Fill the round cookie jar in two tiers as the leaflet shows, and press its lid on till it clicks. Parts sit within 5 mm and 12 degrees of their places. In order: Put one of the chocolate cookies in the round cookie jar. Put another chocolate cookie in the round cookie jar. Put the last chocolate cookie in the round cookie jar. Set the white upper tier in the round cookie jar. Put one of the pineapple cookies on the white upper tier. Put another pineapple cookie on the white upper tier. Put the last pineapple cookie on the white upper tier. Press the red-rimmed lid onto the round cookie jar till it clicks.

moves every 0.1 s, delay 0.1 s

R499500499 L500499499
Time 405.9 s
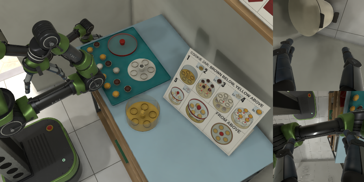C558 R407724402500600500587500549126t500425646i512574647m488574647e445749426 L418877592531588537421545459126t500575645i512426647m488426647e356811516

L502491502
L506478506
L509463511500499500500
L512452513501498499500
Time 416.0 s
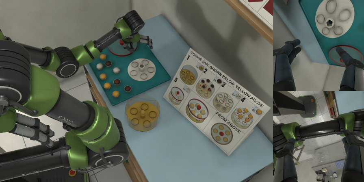C558 R433636303500600500599500516126t500425646i512574647m488574647e477661313 L498769487542588522409540511092t500555646i512446647m488446647e420726429

L429498513507519511500t500489500i500511500m500511500
L429496512506519511500t500489500i500511500m500511500
L428493511506519511500t500489500i500511500m500511500
L428492512506519511500t500489500i500512500m500512500
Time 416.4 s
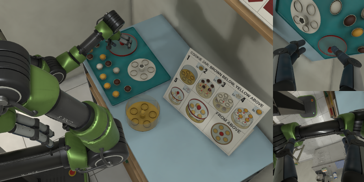C558 R433636303500600500599500516126t500425646i512574647m488574647e477662313 L474769492536591520411528536066t500542646i512459647m488459647e405736425

L428490512506520511500t500489500i500512500m500512500
L429490511506520511500t500491498i500507499m500507499
L431490509506520512500t500497500i500503500m500503500
L436494507506518512500t500491498i500507499m500507499
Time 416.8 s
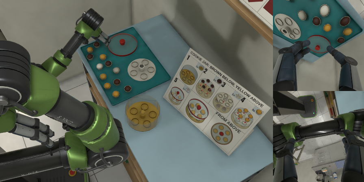C558 R433636303500600500599500516126t500425646i512574647m488574647e477662313 L449766496529594518419514558042t500530645i512471647m488471647e391742420

L445499505506515511500t500482495i500514497m500514497
L462510503504510508500t500496499i500504499m500504499
L478518501t500507502i500496501m500496501
L491516500501502502500
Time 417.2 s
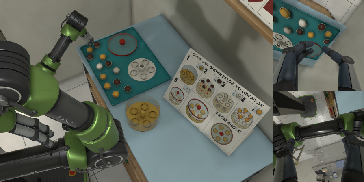C558 R433636303500600500599500516126t500425646i512574647m488574647e477662313 L431767497521596519430501571024t500520643i512479645m488479645e381746414

L496509499
hold
hold
hold
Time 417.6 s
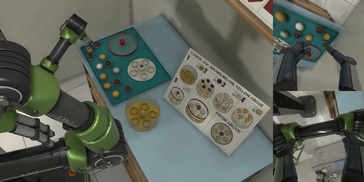C558 R433636303500600500599500516126t500425646i512574647m488574647e477662313 L430770498520596520430500572039t500529646i512473647m488473647e379746411

L499512501500502500500
L499527503500504500500
L499543503500506500500
L499551502500507500500
L499551501500506500500
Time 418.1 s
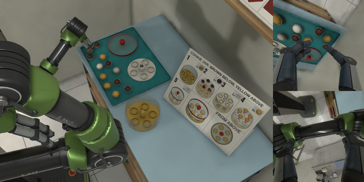C558 R433636303500600500599500516126t500425646i512574647m488574647e477662313 L430778499521596519433500574039t500529646i512473647m488473647e378747410

L499544501
L499534500
L499525499
L499516499
